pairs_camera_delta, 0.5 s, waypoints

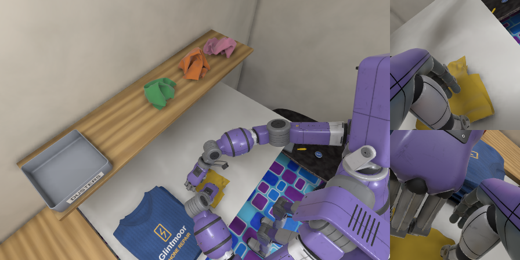R 12 266 1001, 0 55 83, -70 59 -39, 36, tips 15 21 124, 21 72 125, 4 72 125, -13 72 122. L 74 319 965, 0 55 83, -52 71 -47, 36, tips 15 -21 124, 21 -72 126, 4 -72 125, -12 -73 122. Base. Camera 1826, 0 -56 -83

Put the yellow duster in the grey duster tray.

R: position x=+100 y=-153 z=+24 rotation rx=-4.0 ry=+6.9 rz=+24.8 grip=+1 thumb thumb_x=+0 thumb_y=+0 thumb_z=+0 index index_x=+0 index_y=+0 index_z=+0 middle middle_x=+0 middle_y=+0 middle_z=+0 ring ring_x=+0 ring_y=+0 ring_z=+0 | L: position x=-22 y=-32 z=-35 rotation rx=+2.7 ry=-16.2 rz=-24.9 grip=+14 thumb thumb_x=+0 thumb_y=+7 thumb_z=+0 index index_x=+0 index_y=-7 index_z=+0 middle middle_x=+0 middle_y=-7 middle_z=+0 ring ring_x=+0 ring_y=-7 ring_z=+0 | base forward=+0 left=+0 turn_left=+0.0
